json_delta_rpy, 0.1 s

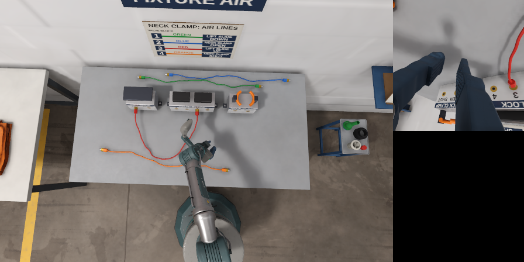R 546 -158 97, 17 -43 -88, 93 36 1, 24. Base. Camera 440 -49 1310, 16 -6 -99, -33 -94 0

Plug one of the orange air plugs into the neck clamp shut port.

{"arm": {"position": {"x": -13.0, "y": -1.3, "z": -0.6}, "rotation": {"roll": 0.1, "pitch": 0.1, "yaw": -3.9}}}
